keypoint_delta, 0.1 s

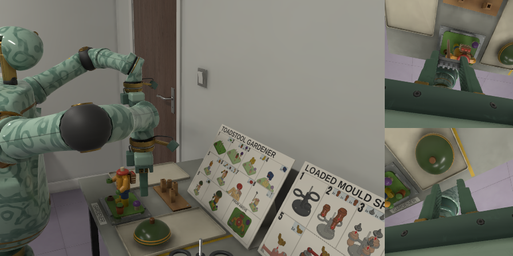R -131 458 925, 0 100 0, 19 0 -98, 27. L -203 361 1258, 1 100 1, 43 0 -90, 33. Base. Camera 654, 0 29 96, 100 -1 0

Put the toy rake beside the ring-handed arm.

R500500500500500500500500500 L453509476486499529514499470 B500500500
